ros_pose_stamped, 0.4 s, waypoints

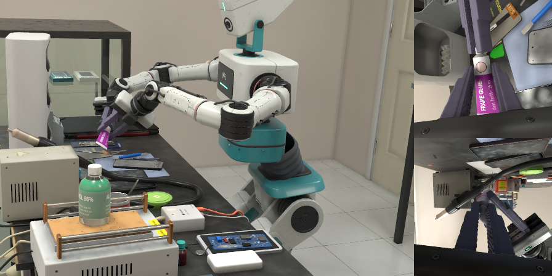R 536 46 138, 21 94 -28, -96 26 15, 13. L 542 90 129, 53 -58 -62, -77 -2 -64, 30. Base. Camera 663 1940 646, -23 -94 -27, -97 22 5
right_pose: {position: {x: 0.5359, y: 0.0456, z: 0.1376}, orientation: {x: -0.450, y: 0.660, z: 0.411, w: 0.438}}
right_gripper: {position: 0.0129}
left_pose: {position: {x: 0.5419, y: 0.0897, z: 0.1295}, orientation: {x: -0.567, y: 0.700, z: -0.433, w: 0.026}}
left_gripper: {position: 0.0301}
base: {forward: 0.0000, left: 0.0000, turn_left: 0.000}

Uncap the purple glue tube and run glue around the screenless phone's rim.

right_pose: {position: {x: 0.5356, y: 0.0458, z: 0.1384}, orientation: {x: -0.450, y: 0.659, z: 0.412, w: 0.439}}
right_gripper: {position: 0.0091}
left_pose: {position: {x: 0.5451, y: 0.0904, z: 0.1289}, orientation: {x: -0.594, y: 0.731, z: -0.329, w: -0.071}}
left_gripper: {position: 0.0291}
